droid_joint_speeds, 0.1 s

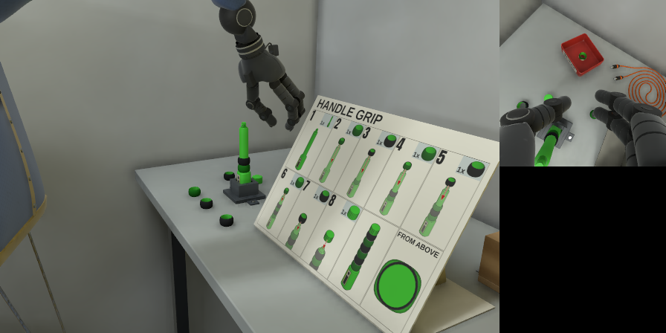R joints 122 0 -104 107 -61 0 -119, 678 294 187, 40 23 -89, 72 -68 14, 36, tips 0 -30 177, 15 29 179, -15 29 178. Torso joints 545. Camera 521 -776 431, 7 94 -32, 100 -8 0

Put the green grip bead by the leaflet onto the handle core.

[-0.20, 0.00, -0.18, -0.04, -0.08, -0.10, 0.27, 0.76, 0.000, 0.000, 0.000, 0.000, 0.000, 0.000, 0.000, 0.000, 0.000, 0.000]
